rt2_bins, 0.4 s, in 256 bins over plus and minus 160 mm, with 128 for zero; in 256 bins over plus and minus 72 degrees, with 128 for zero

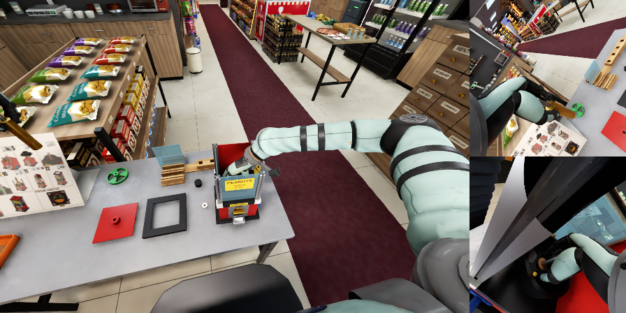R 429 -98 155, 0 1 -100, 8 100 1, 26, tips 13 20 105, 18 59 105, 3 58 106. L 499 398 433, 0 0 -100, -97 26 0, 12, tips 13 -25 105, 18 -52 105, 3 -49 105. Base. Head -12 45. Camera 105 -17 671, 64 -15 -75, -21 -98 1

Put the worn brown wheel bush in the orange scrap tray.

0 128 128 128 128 128 128 206 128 133 128 128 123 128 128 123 128 128 128 128 128 128 128 255 128 128 128 128 128 128 128 128 128 128 128 128 128 128
